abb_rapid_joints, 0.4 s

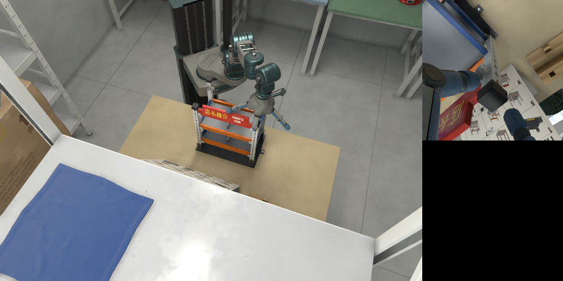R joints -30 45 24 54 -27 99 54, 614 -10 372, 4 -9 -100, 74 -67 9, 46, tips 0 -32 157, 126 0 136, 0 32 157, -124 0 137. Torso joints 585. Base. Camera 1277 -448 1481, -50 17 -85, 39 92 -4
MoveAbsJ [-30.5,45.4,24.4,53.9,-27.4,99.5,54.4], vmax, fine, tool0;
g_MoveTo 45.7;
Set_thumb [0.0,-32.5,157.3];
Set_index [126.4,0.0,135.6];
Set_middle [0.0,32.3,157.1];
Set_ring [-124.3,0.0,137.2];
Set_torso [585.3];
Set_base [0.0,0.0,0.0];

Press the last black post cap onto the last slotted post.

MoveAbsJ [-24.1,34.9,23.9,47.2,-16.2,106.6,47.1], vmax, fine, tool0;
Set_thumb [0.0,-32.4,157.3];
Set_index [126.3,0.0,135.7];
Set_middle [0.0,32.7,157.0];
Set_ring [-126.8,0.0,134.6];
Set_base [0.2,0.0,0.0];
